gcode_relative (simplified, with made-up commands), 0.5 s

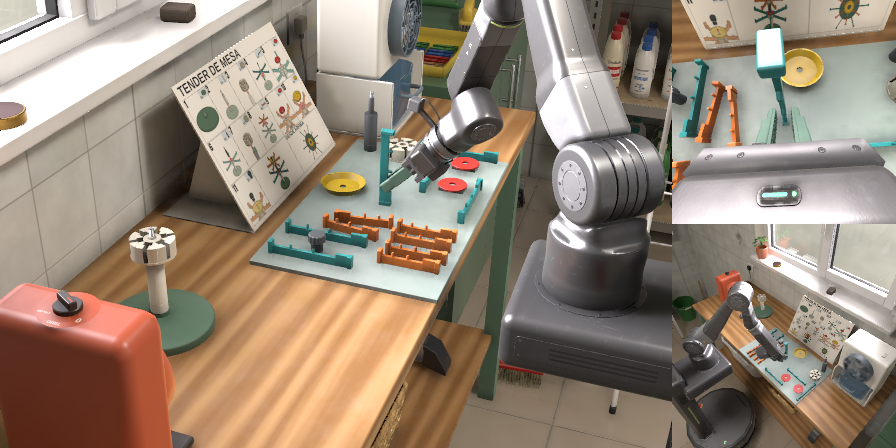R 467 -281 59, 70 0 -71, -1 -100 0, 20. Base. Camera 2 1255 859, 31 -82 -49, -94 -35 1

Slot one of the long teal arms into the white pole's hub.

G91 G1 X7.1 Y-0.4 Z-7.4
